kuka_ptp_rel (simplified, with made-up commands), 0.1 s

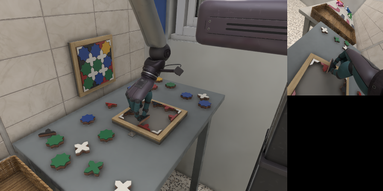R joints -16 82 -19 112 -67 -60 -9, 336 86 67, 1 0 -100, 11 99 0, 4, tips 15 34 124, 16 60 125, 7 45 63, -10 42 56, -22 42 51. Torso joints 973. Base. Camera -7 540 449, 52 -71 -47, -81 -59 -1

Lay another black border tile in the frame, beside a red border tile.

PTP_REL {A1 0.89, A2 1.42, A3 -0.77, A4 0.44, A5 -0.73, A6 -0.90, A7 -2.54}
GRIP(0.0)
